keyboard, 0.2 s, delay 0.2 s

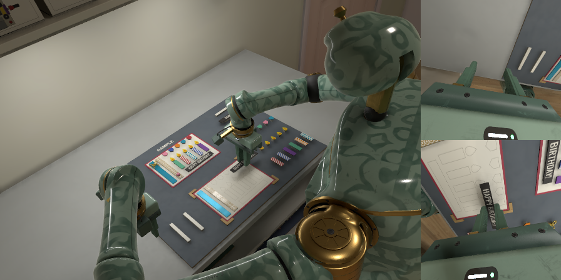R 33 850 830, 1 100 0, -69 0 72, 16. L -228 784 512, 0 100 0, 72 0 69, 60. Base. Camera 893, -6 67 74, 100 8 0

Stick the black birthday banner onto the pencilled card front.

R> d7 f2 s30 x16
